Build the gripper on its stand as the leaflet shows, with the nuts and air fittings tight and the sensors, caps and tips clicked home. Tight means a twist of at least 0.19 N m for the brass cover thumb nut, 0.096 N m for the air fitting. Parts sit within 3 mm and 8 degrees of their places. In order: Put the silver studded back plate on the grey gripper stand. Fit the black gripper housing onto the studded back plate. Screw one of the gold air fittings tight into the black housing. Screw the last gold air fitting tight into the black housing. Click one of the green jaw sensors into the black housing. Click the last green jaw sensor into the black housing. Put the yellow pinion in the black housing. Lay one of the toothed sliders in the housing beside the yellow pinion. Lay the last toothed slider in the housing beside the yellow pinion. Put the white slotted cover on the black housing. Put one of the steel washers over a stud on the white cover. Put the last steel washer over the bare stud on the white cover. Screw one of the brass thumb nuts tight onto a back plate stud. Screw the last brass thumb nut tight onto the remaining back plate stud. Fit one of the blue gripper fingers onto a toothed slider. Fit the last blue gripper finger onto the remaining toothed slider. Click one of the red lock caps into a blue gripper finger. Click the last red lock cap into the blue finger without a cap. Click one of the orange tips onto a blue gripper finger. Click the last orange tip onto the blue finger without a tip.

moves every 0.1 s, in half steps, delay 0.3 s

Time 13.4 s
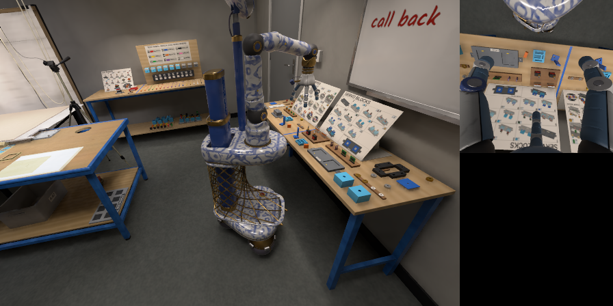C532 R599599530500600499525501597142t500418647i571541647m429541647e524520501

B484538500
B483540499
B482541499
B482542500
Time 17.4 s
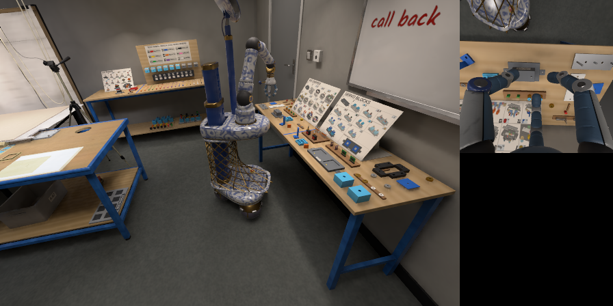C532 R576631676500600498531502595046t500462647i524514647m476514647e535527616

R485536582502502499500t500505498i490494496m510494496
R486536581503502501500t500502500i499499500m501499500
R487538583503502501500t500503499i498499499m502499499
R487538583502502499500t500510497i491495495m509495495
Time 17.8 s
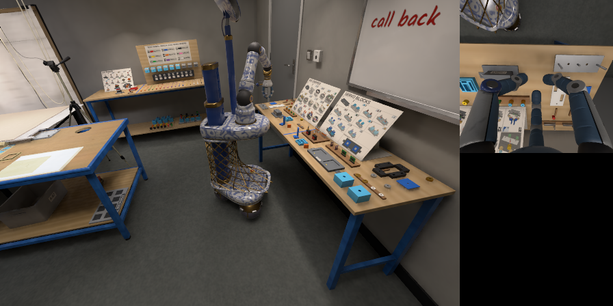C532 R573639694500600499533501595027t500477647i518510647m482510647e539535630

R487540578502502499500t500502501i503502501m497502501
R488542573503502498500
R493540554t500497502i507504503m493504503
R496532531503502501500t500499500
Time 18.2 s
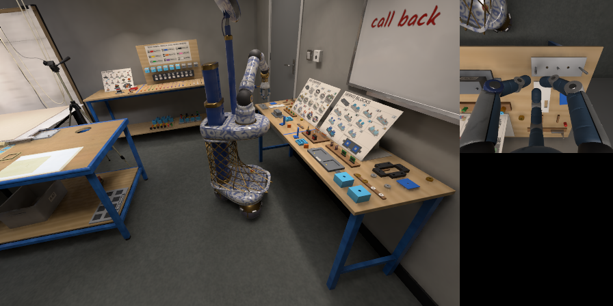C532 R570648712500600498534502594012t500483644i510506644m490506644e541547643

R499518514
R500506504502500499500
hold
hold
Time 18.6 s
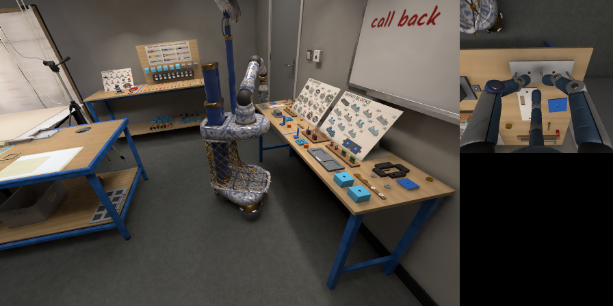C532 R568656722499600499536501593024t500480647i517510647m483510647e542558653

hold
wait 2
R500514504
R502528511500498500500
R503540512
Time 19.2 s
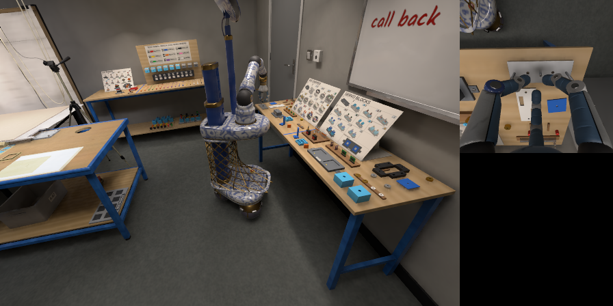C532 R568656722500600500536500593024t500480646i517510647m483510647e542559653

R504544510502498499500t500502500i498499500m502499500
R501538506t500505500i496497500m504497500
R498526501
R500512500t500505500i496497500m504497500
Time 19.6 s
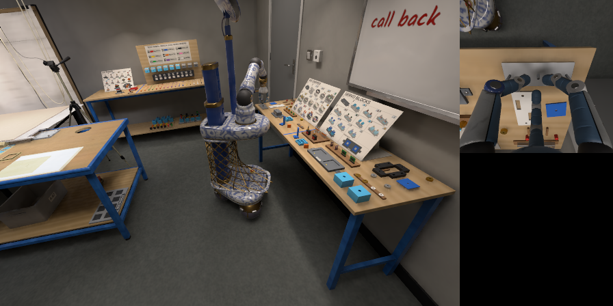C532 R569662724500600499535501594024t500480646i517510647m483510647e543563655

Rt500505500i495498500m505498500
Ri495498500m505498500
R499498498t500505500i495497500m505497500
Rt500505500i495497500m505497500
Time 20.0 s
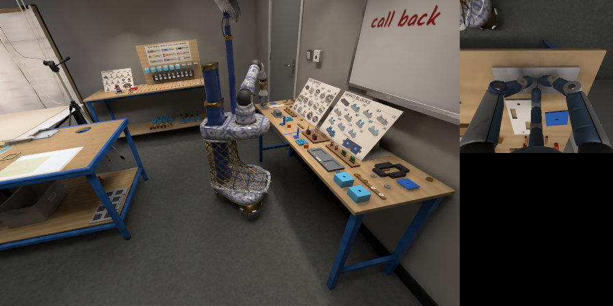C532 R569668725501600500534500594015t500485646i513507647m487507647e544566657

Rt500505500i495497500m505497500
Rt500502499i496498498m504498498
Rt500505496i491495494m509495494
Rt500509494i487492490m514492490
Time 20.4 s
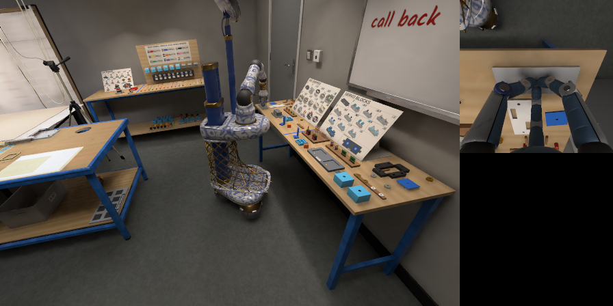C532 R569668725501600500534500594004t500491647i509505647m491505647e544566657

Rt500510494i486492490m514492490
hold
hold
Ri487493492
hold
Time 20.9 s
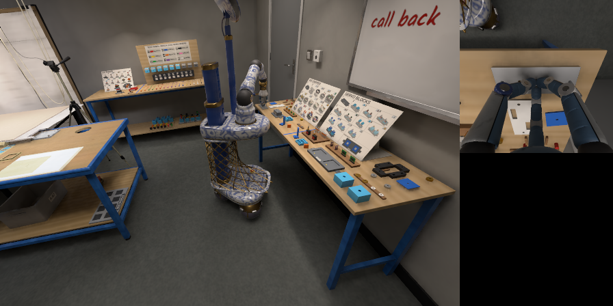C532 R569668725501600500534500594001t500491646i507504646m493504646e544566657

R500496500
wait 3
R500486500
R500478500
R500484500
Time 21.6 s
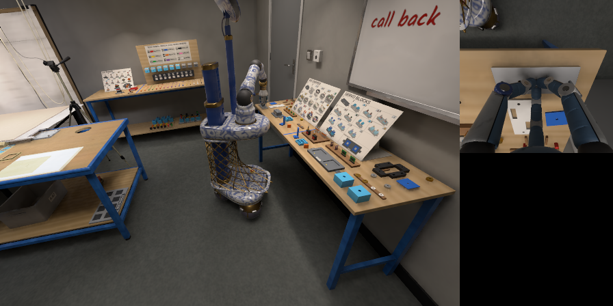C532 R569668725501600500534500594001t500491646i507504646m493504646e544566657

R500492500
hold
hold
hold
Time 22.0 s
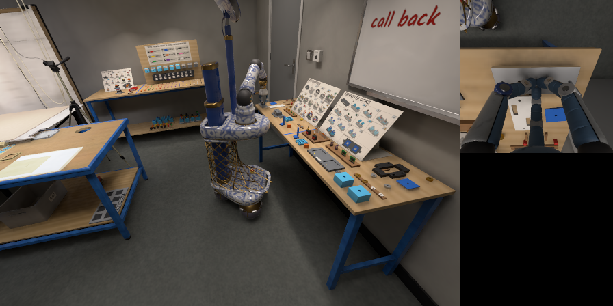C532 R569665725501600500534500594001t500491646i507504646m493504646e543565656

hold
R501476497
R502454492
R508438474e494458475
R518432454e497442460
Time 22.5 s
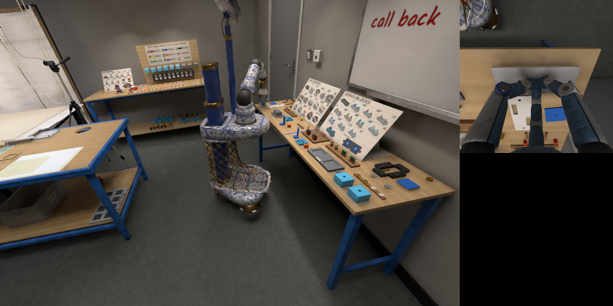C532 R569664725500600500534500594001t500491646i507504646m493504646e543565656

R532444419e505430443
R545462390e510426428
R549476376e511434425
R549480374
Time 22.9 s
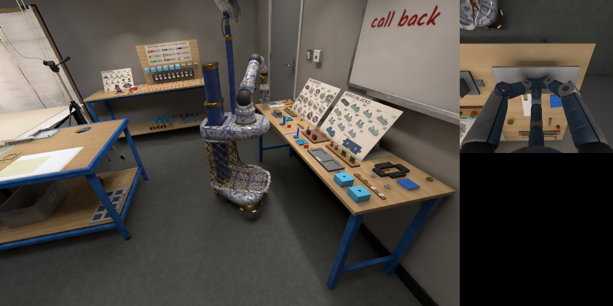C532 R572651717501600501534499594001t500491646i507504646m493504646e542555650

R551482373498502501500
R550486375497502499500
R547506385
R540528398
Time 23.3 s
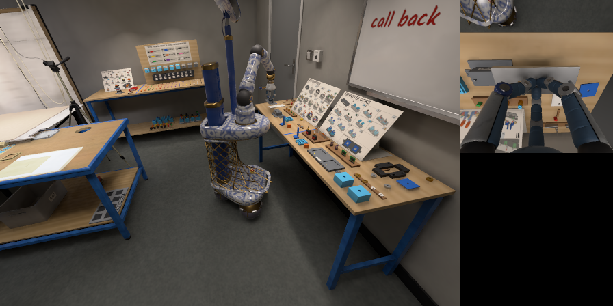C532 R582646690500600501534499594001t500491646i507504646m493504646e544540634

R528538431498502501500
R515536463
R505522485i487492492m512492492
hold
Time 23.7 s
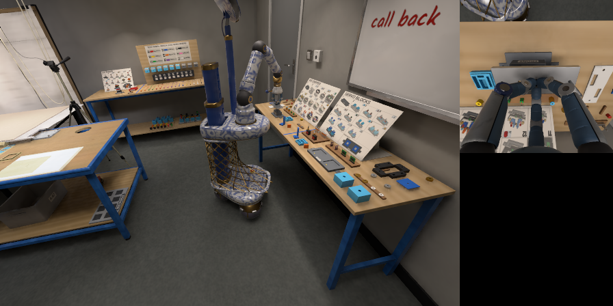C532 R591649666500600501535499594001t500491646i507504646m493504646e546534621

hold
hold
hold
hold
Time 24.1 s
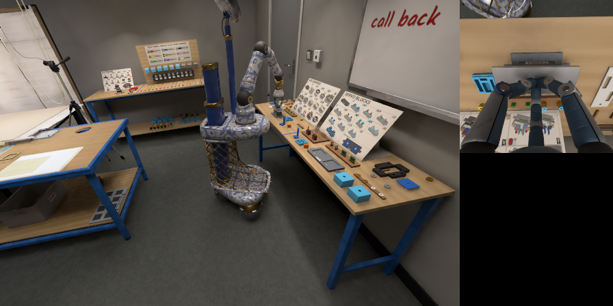C532 R592653663500600500536500593001t500491646i507504647m493504646e549535621

hold
hold
hold
R500500500
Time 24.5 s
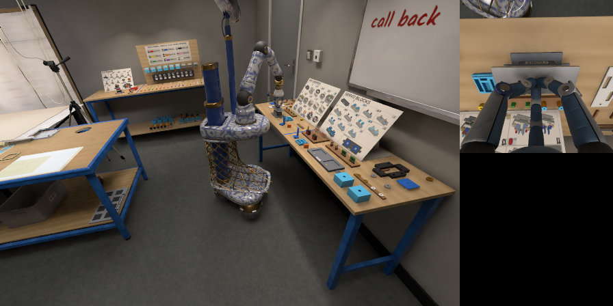C532 R592653663500600500536500593001t500491646i507504647m493504646e549535621

hold
hold
hold
R499506503500498500500
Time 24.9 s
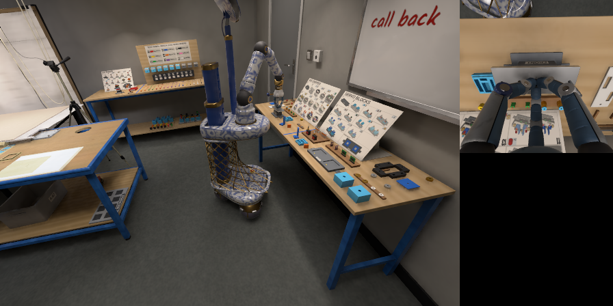C532 R592653663500600500536500593001t500491646i507504647m493504646e549535621

R500512504
R499512503501498502500
R500506500
R502504499
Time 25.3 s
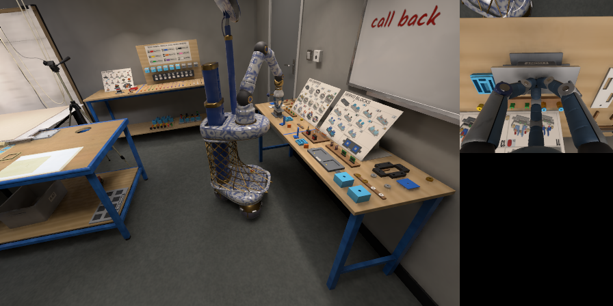C532 R592655664500600500535500594001t500491646i507504647m493504646e549535621

R502504499
R500504500
R500504500
R500504500
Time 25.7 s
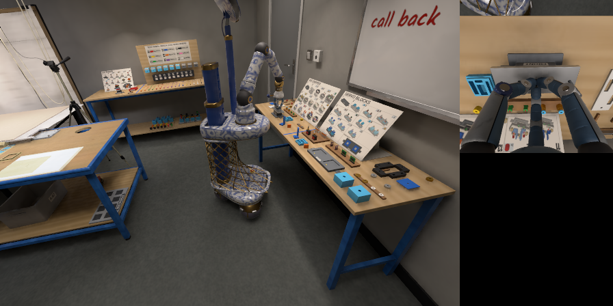C532 R592657664499600501534500594001t500491646i507504647m493504646e551536622

R500504500
R500502500
R500502500
hold
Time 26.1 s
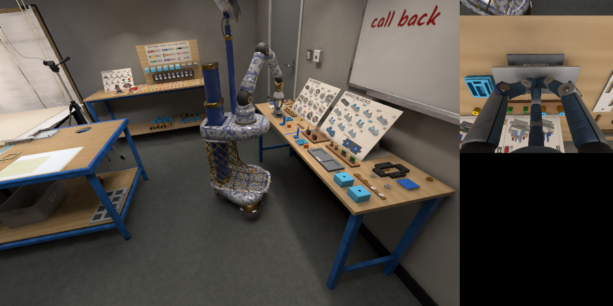C532 R592658664499600501534500594001t500491646i507504647m493504646e551537623

hold
hold
Ri487492491m513494492
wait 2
R500498500
R500496500
R500494500
R500492500
R500492500
R500492500
R500492500
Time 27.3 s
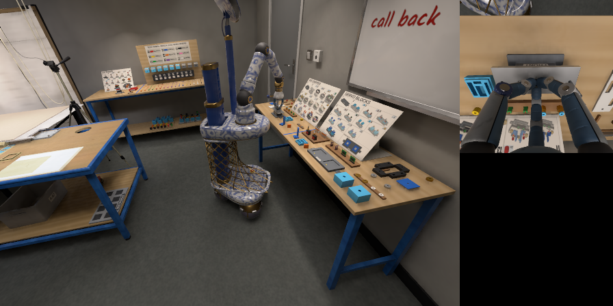C532 R592657664499600501534500594001t500491646i507504646m493504646e551537622

R499490498
R500486496499502498500t500510495i487493492m512492493
R500484496
R499488498
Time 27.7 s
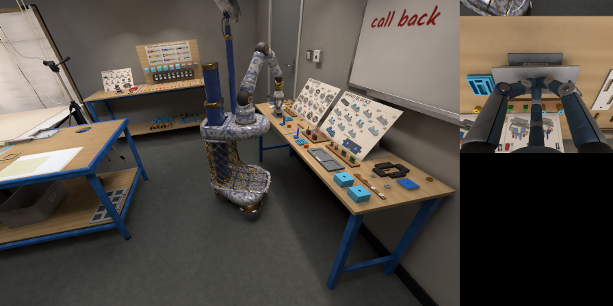C532 R592656664499600501534500594001t500491646i507504646m493504646e550536622

hold
hold
hold
hold
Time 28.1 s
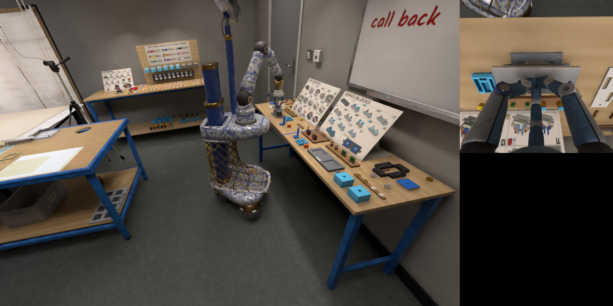C532 R592653664500600500535500594001t500491646i507504646m492504647e549535621

hold
hold
hold
hold
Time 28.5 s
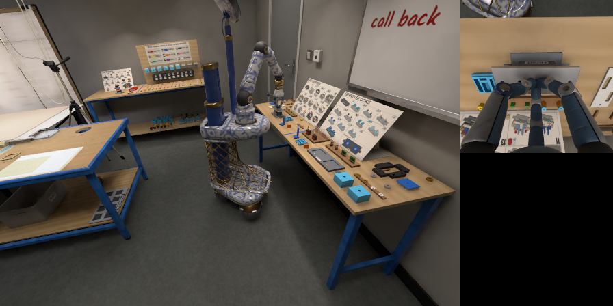C532 R592653664500600500535500594001t500491646i507504646m492504647e549535621

R498506501m513493492
R499512503500498500500
R499512503
R501506502
R502504499
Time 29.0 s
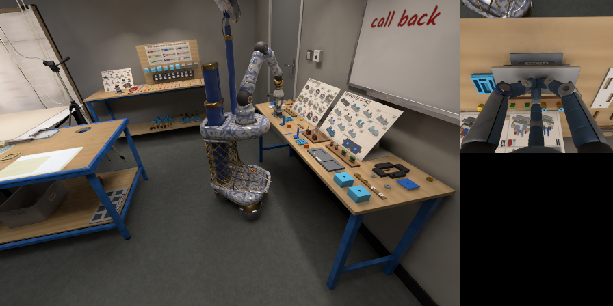C532 R591655664500600500535500594001t500491646i507504646m492504647e549535621

R502502499
R500504500
R500504500
R500504500
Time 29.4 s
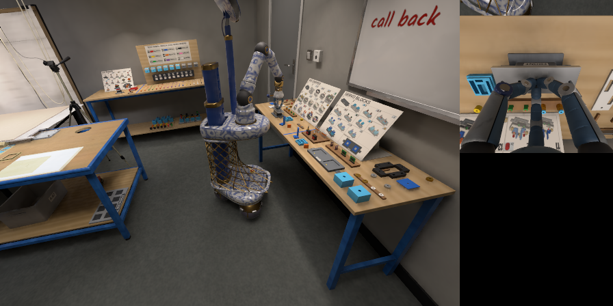C532 R592656664500600500534500594001t500492646i507504646m493504647e550536622

R500504500
R500504500
hold
hold
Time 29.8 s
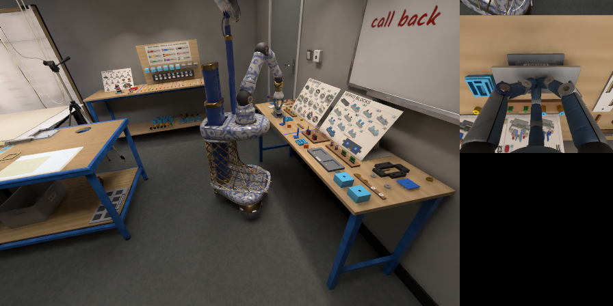C532 R592658664500600500534500594001t500491646i507504646m493504647e551537623

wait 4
R500500500t500505497i493496496m507496496
R500498500t500499500i499500500m501500500
Ri501500500m499500500
R500498500t500499500i501501500m499501500
Rt500498499i502501499m498501499
Rt500497499i502501499m498501499
Rt500492500i507504500m492505500
Rt500487501i512507500m488507500
Rt500486501i513508501m487508501
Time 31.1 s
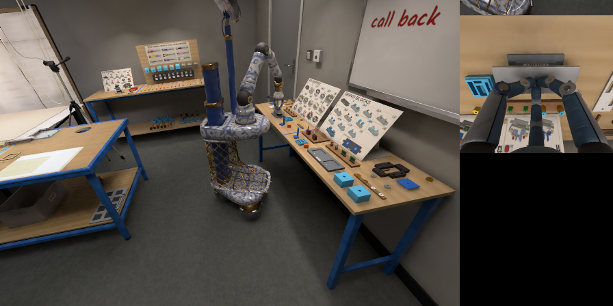C532 R592657664500600500534500594006t500489646i509505647m491505647e551537623

Rm491506500
Ri505503500m495503500
hold
hold
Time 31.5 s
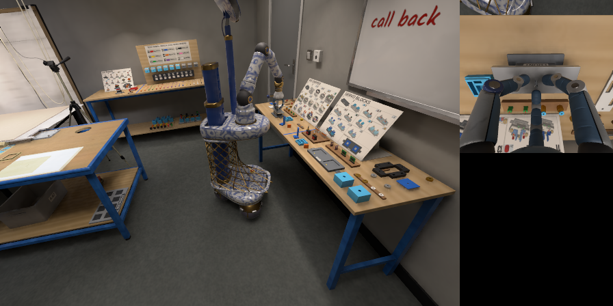C532 R592657664500600500534500594030t500476647i519511646m481511647e551537623

hold
hold
R500486500
R499470498
R499452498500498500500
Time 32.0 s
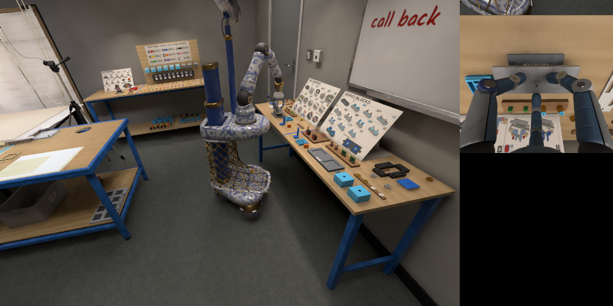C532 R592657664500600500534500594040t500472647i524514646m476514647e551537623

R500442500500494500500t500497500i503502500m497501500
R499450498500492500500t500492500i507504500m493504500
R499466498498494501500t500487500i512507500m488507500
R500484500498496501500t500484500i515508500m485509500
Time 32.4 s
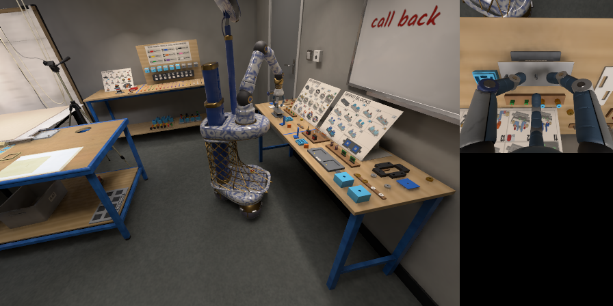C532 R592650664500600501533499594040t500472647i524514646m476514647e548534620

Rt500487500i512507500m488507500
hold
hold
hold
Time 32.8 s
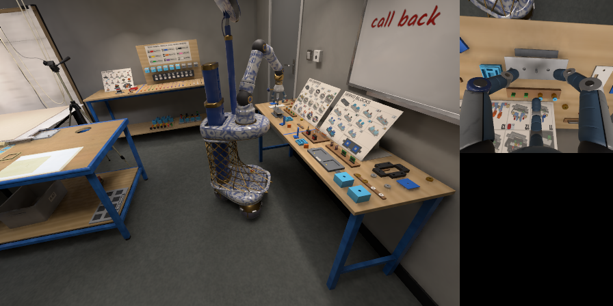C532 R592643664500600500529500596071t500456647i537521647m463521647e546531617

B502497500
B505490500
B508483500
R501498497 B510476500
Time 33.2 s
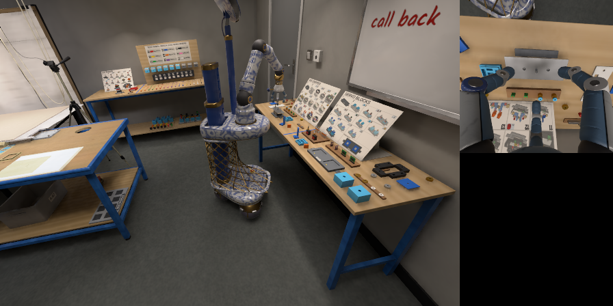C532 R592643664500600500529500596081t500451647i542524647m458524647e546531617

B514470500
B517464500
B520458500
B522453500
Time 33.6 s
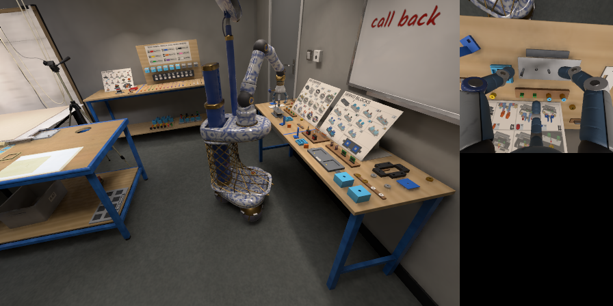C532 R593643655500600500529500596081t500451647i542524647m458524647e547532609

B524448500
B526444500
B527441500
B528439500
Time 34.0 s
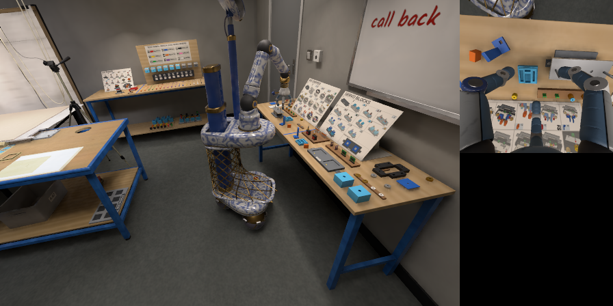C532 R597643634500600500529500596081t500451647i542524647m458524647e551532590

B529437500
B530436500
B530436500
B529437500
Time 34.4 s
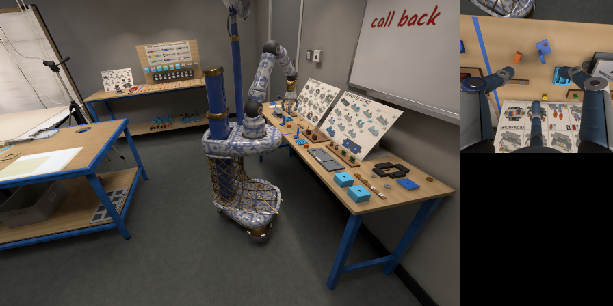C532 R602643605500600500529500596081t500451647i542524647m458524647e556532562

B529438500
B528441500
B526444500
B524447500
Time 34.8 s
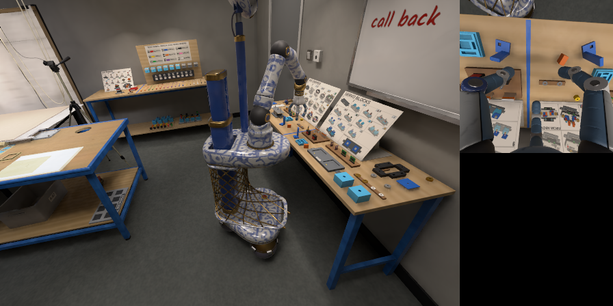C532 R608643574500600500529500596081t500451647i542524647m458524647e561532531

B522452500
B520457500
B518463500
B515469500
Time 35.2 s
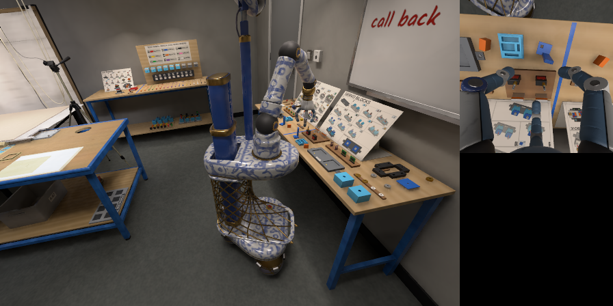C532 R612643548500600500529500596081t500451647i542524647m458524647e566531504

B511475500
B508482500
B505489500
hold
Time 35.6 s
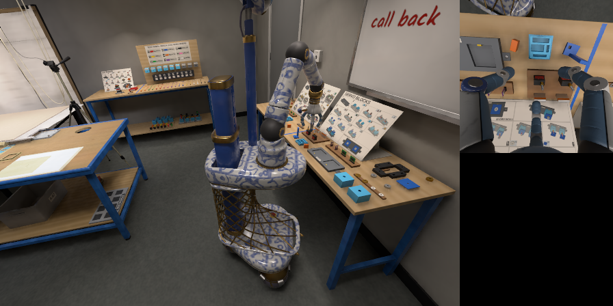C532 R616643531500600500529500596081t500451647i542524647m458524647e569531486

hold
hold
hold
R510498482500498500500t500497500i503502500m497502500
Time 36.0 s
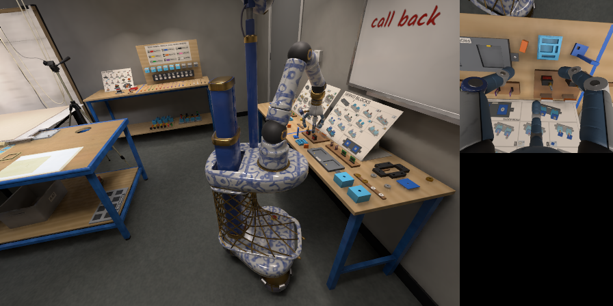C532 R616643527500600500529500596081t500451647i542524647m458524647e570531480

R524498462500496500500t500491500i508505500m492505500
R544498433500492500500t500486500i512507500m488507500
R559496412500488500500t500483500i515508500m485508500
R567496395500488500500t500486500i513508500m486508500
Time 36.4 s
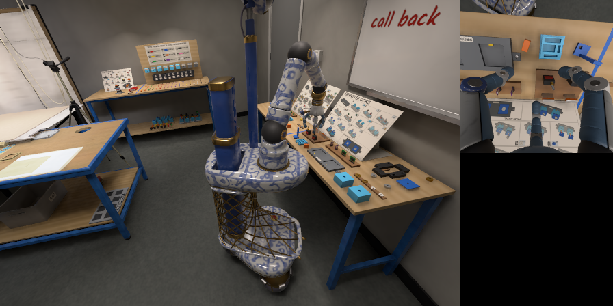C532 R618643525500600500528500596085t500450647i543525647m457525647e570531479

R571496391499488498500t500491500i509505500
R573496390499488498500
R573496390499486498500
R572496388499486498500
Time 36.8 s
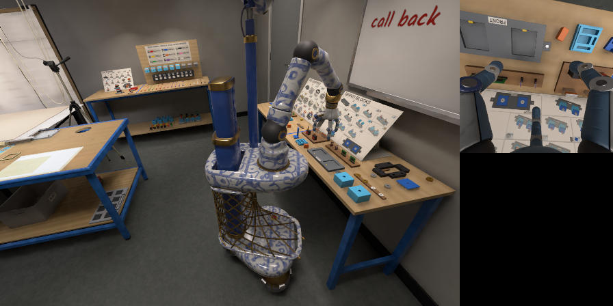C532 R630643504500600501520500598123t500431647i560535647m440535647e574530472

R570496389497488499500
R571496391497488499500
R574496391499486498500
R583496402499486498500
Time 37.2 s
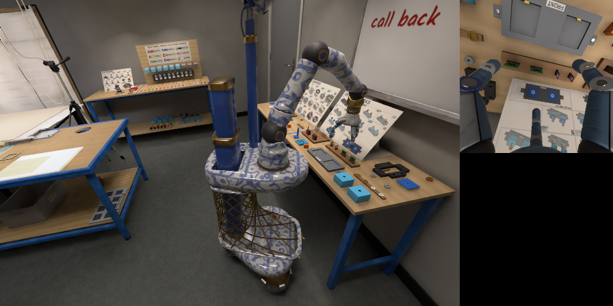C532 R646642479500600501510499600128t500428647i562536647m437536647e580531463

R597498422499486498500
R611508460499484498500
R616522490499484498500e584584500
R596554493501486497500e577588502
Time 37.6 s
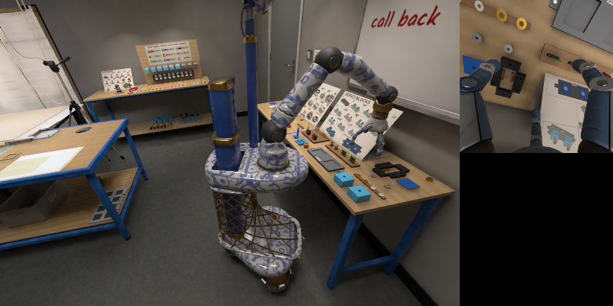C532 R663641457499600500499500600128t500428647i562536647m437536647e590536454

R567578483501488497500e561578493
R539570479501492497500
R519548486501496497500
R507524496
